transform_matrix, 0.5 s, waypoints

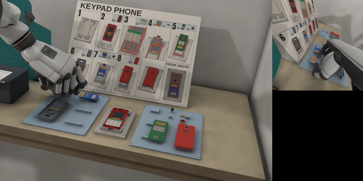R 678 86 19, 27 -3 -96, -4 -100 2, 14, tips 25 41 155, 25 90 157, 9 63 90, -14 59 81, -31 59 73. Base. Camera -205 -249 486, 90 11 -42, 17 -98 10
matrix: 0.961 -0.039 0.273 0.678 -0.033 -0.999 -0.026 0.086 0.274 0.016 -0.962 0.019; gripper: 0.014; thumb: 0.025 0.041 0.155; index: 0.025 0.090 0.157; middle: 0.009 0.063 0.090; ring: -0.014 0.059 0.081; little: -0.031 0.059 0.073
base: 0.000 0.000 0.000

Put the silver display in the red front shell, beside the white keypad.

matrix: 0.955 0.118 0.272 0.673 0.118 -0.993 0.014 0.073 0.271 0.019 -0.962 0.048; gripper: 0.000; thumb: 0.025 0.046 0.152; index: 0.026 0.085 0.155; middle: 0.009 0.064 0.089; ring: -0.014 0.060 0.080; little: -0.030 0.059 0.073
